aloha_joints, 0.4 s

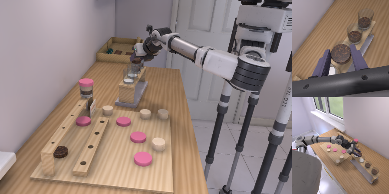R joints -41 91 83 128 79 41 6, 583 -323 211, -2 -81 -59, -100 2 1, 42. Torso joints 677. Base. Camera 1143 601 515, -51 -75 -42, -84 53 7
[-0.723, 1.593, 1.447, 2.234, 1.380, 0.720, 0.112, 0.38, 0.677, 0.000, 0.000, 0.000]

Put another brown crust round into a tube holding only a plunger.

[-0.639, 1.594, 1.514, 2.202, 1.482, 0.659, 0.044, 0.33, 0.677, 0.000, 0.000, 0.000]
